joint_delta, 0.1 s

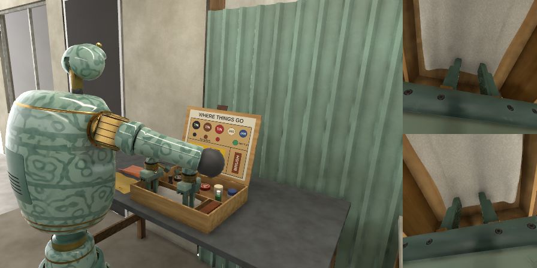R joints 74 58 -94 116 93 -89 -8, 395 -266 26, 0 -1 -100, 100 9 0, 33. L joints 80 4 -102 94 99 -95 38, 373 -45 23, 1 1 -100, -100 -9 -1, 32. Torso joints 321. Base. Camera -371 -969 599, 74 63 -23, 65 -76 4

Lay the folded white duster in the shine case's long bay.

R497506498510494501506500 L498499497506497501507501
